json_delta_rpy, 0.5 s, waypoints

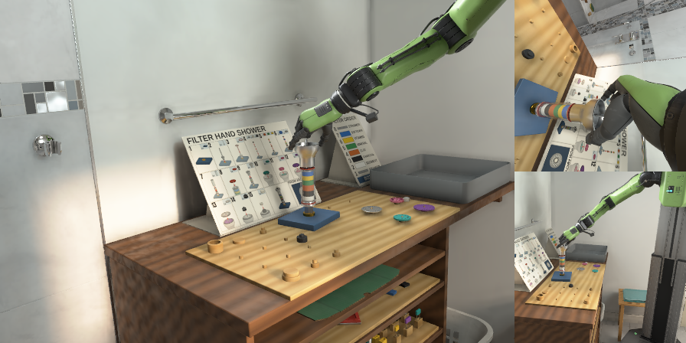R 402 -575 231, 6 -67 -74, 100 9 0, 52, tips 15 1 125, 15 93 125, 6 44 74, -10 40 66. Base. Camera 877 575 427, -27 -94 -21, -96 29 -6

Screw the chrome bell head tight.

{"arm": {"position": {"x": -1.9, "y": 0.6, "z": 0.0}, "rotation": {"roll": 2.1, "pitch": 0.1, "yaw": 25.8}, "grip": 0.55, "thumb": {"thumb_x": 0.4, "thumb_y": -0.5, "thumb_z": 0.0}, "index": {"index_x": 0.2, "index_y": 0.7, "index_z": -0.1}, "middle": {"middle_x": 0.0, "middle_y": 0.0, "middle_z": 0.1}, "ring": {"ring_x": 0.0, "ring_y": 0.2, "ring_z": -0.4}}}
